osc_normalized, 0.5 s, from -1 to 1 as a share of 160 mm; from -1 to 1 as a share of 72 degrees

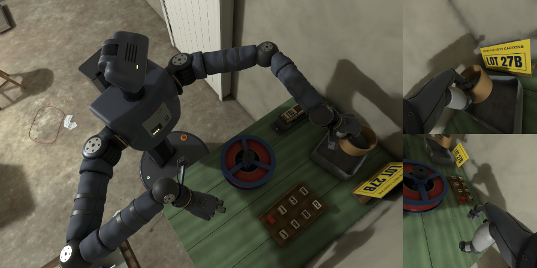R 469 -128 199, 0 0 -100, 91 40 0, 62, tips 15 8 124, 24 85 125, 6 85 125, -10 40 66, -21 39 59. L 727 404 158, 18 15 -97, -75 -62 -23, 0, tips 15 -39 124, 25 -52 125, 7 -54 125, -10 -43 56, -22 -41 51. Base. Camera 582 -183 1046, -32 27 -91, 77 63 -9

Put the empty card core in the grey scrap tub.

[0.000, 0.000, 0.000, 0.000, 0.000, 0.000, -0.30, 0.000, 0.000, 0.000, 0.000, 0.000, 0.000, 0.000, 0.000, 0.000, 0.000, 0.000, 0.000, 0.000, 0.000, 0.000, 0.004, 0.005, -0.123, 0.000, 0.000, 0.000, 1.00, 0.000, 0.000, 0.000, 0.000, 0.000, 0.000, 0.000, 0.000, 0.000, 0.000, 0.000, 0.000, 0.000, 0.000, 0.000, 0.000, 0.000, 0.000]
